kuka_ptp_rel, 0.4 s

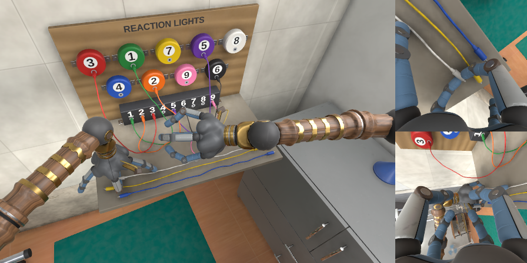R joints 48 71 -103 129 19 -35 -83, 631 86 238, 52 78 -34, -72 20 -66, 55, tips 0 -37 179, 38 0 179, 0 38 179, -37 0 178. L joints 56 69 -96 100 68 -87 46, 664 283 13, -1 0 -100, -100 -1 1, 7, tips 0 13 162, 133 0 167, 0 -14 162, -131 0 169. Torso joints 394. Base. Camera 169 184 821, 60 -24 -77, -33 -94 4

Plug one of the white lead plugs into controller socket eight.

R: PTP_REL {A1 0.01, A2 -0.01, A3 -0.02, A4 -0.07, A5 0.01, A6 0.07, A7 -0.02}
R: GRIP(54.9)
L: PTP_REL {A1 -1.46, A2 2.92, A3 4.46, A4 0.70, A5 5.50, A6 -3.15, A7 -4.76}
L: GRIP(0.0)
L: SET_index({index_x -10.4, index_y 0.0, index_z 6.2})
L: SET_ring({ring_x 10.1, ring_y 0.0, ring_z 5.7})
